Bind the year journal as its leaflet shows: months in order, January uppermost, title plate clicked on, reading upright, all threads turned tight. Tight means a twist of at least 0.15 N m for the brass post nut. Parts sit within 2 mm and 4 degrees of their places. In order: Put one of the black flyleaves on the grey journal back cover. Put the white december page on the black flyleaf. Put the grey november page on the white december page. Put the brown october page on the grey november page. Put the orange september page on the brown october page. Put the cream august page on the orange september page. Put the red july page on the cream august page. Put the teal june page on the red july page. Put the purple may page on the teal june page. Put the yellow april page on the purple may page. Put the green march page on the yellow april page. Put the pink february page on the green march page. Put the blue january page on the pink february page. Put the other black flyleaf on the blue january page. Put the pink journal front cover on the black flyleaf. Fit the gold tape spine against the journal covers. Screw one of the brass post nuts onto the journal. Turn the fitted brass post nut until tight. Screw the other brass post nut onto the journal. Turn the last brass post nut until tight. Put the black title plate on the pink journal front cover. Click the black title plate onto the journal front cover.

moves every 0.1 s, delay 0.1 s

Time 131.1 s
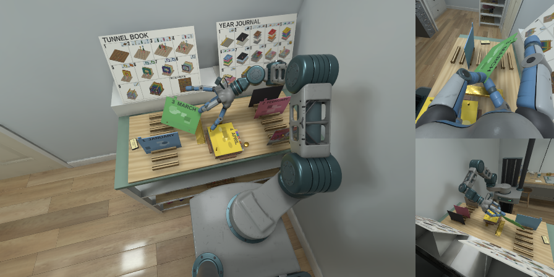C557 R497640377414548481516560578000t500492656i606500652m500507656r402500656e573570344 E490558

R531506479485517507500i495500502
R532506477486517507500
R533505475486517507500i496500502
R534506475486518507500
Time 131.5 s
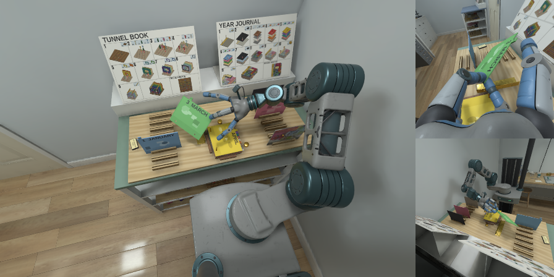C557 R510642368407535496527577557000t500492656i600500654m500507656r402500656e585570335 E490558

R535506475487519507500
R536506473488519507500
R535507473488518507500
R534509474487517507500e532511468
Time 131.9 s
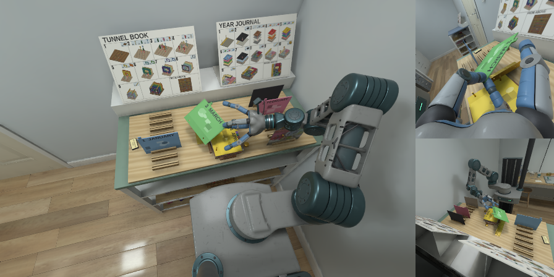C557 R525644357405526517531589533000t500492656i598500655m500507656r402500656e599572323 E490558

R530510476488515508500
R526511477489514508500
R519514482491511507500
R513515487493507507500
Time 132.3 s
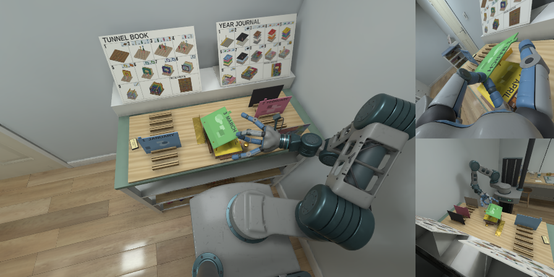C557 R537649348409520535525596511000t500492656i598500656m500507656r402500656e612580311 E490558

R507510493496504504500
hold
hold
R499500500500499500500
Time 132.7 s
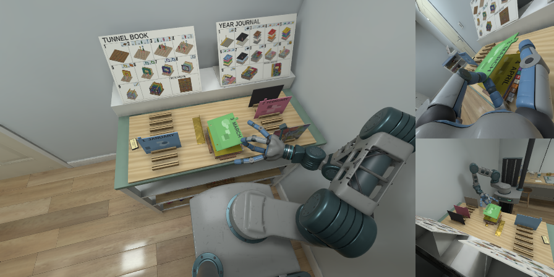C557 R540652345410517539520598505000t500492656i598500656m500507656r402500656e615583310 E490558

hold
hold
R499505499500501500500
R498510498
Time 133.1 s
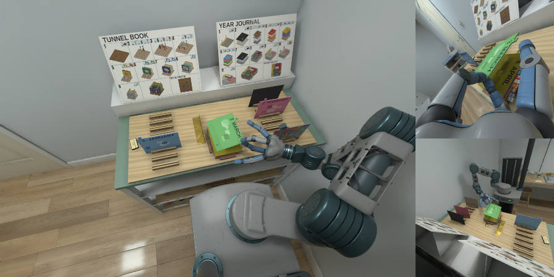C557 R540653345409517539520598505000t500492656i598500656m500507656r402500656e615584310 E490558

R499510499
R500508500
R500506500
R500505500
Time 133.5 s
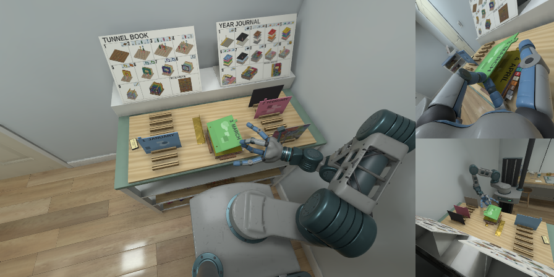C557 R540657345410517539520598505000t500492656i598500656m500507656r402500656e616588311 E490558

R500505500
R500504500
R500503500
hold
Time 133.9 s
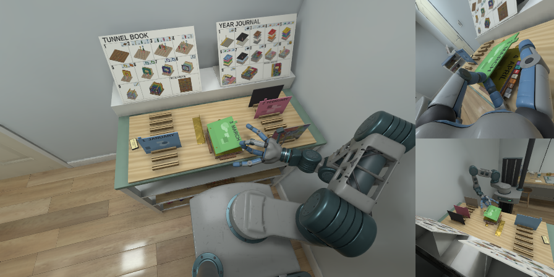C557 R540658345410517539520598505000t500492656i598500656m500507656r402500656e616590312 E490558

hold
hold
R500500500501500499500t500519487i498500501m500467474r501500501
R500501501501501498500t500514492i497500501m500474482r502500501
R500503501501501495500t500509495i498500501m500480488
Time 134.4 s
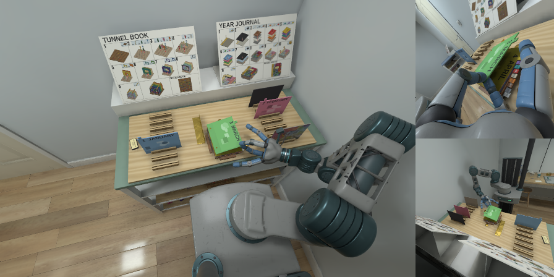C557 R540659345410518540521598505000t500492656i598500656m500507656r402500656e616589312 E490558

R500505500502500493500t500507496m500484490r501500500
Rt500506497m500487492
R501501500500500498500t500505498i501500500m500489494
R501500500t500504498m500491495r499500500
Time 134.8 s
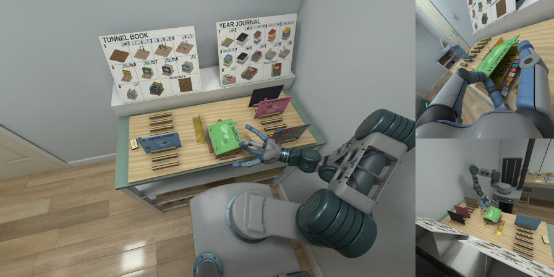C557 R540660345411523540528596507000t500491657i596500657m500508657r404500656e615586311 E490558

Rt500504498m500492495
Rt500503499m500494497r499500500
R500500500500500498500t500501500m500498499r501500500
R500499500498500496500t500499500m500501500
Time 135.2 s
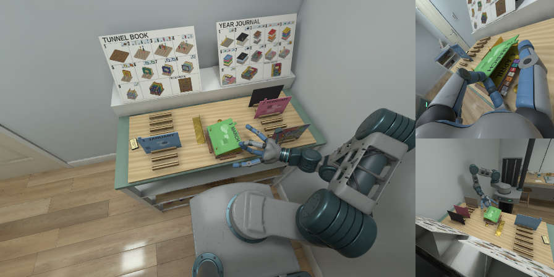C557 R540661345412524540529596506000t500490657i597500656m500508657r403500656e614586311 E490558

R499499500496500492500t500497500m500503500
R499500500495500487500t500495499m500504499e479464493
R502500498494500486500t500492500i513500493m500508499r487500493e475462485
R506500496494500487500t500495500i515500491m500506500r482500490
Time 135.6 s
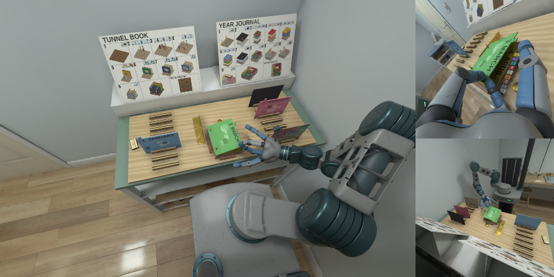C557 R540661345416538539542591501006t500487657i598500656m500512657r404500656e607573308 E490558

R508499495495500489500i521500486e481472480
R509499495495500490500r483500488e482476479
R508497494496500491500i510500492r487500490e484479480
R507495496497498491500i506500495r491500493e483479480
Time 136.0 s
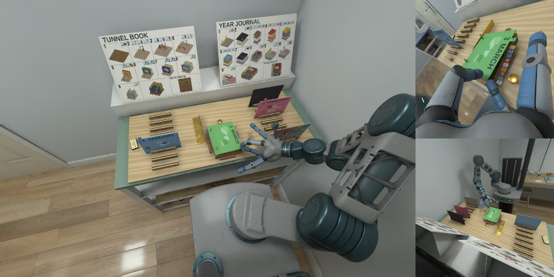C557 R544661342424554535556583494015t500483657i618500644m500517657r384500645e599562300 E490558

R506489506501493487500i505500495r495500496e476477480
R503482515505487482500r497500498e469474480
R502479519507484480500
R503479520508484480500
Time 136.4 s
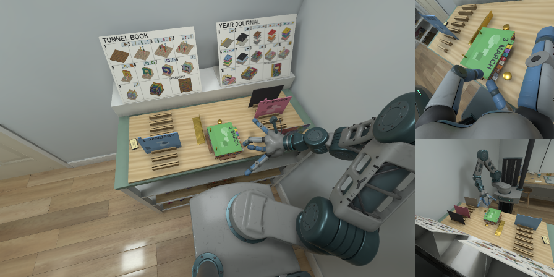C557 R546656345433569528572569505015t500483657i623500639m500517657r376500638e588552292 E490558

R504479520508484481500
R504479521507483481500
R506481521506483481500
R507481522506483481500
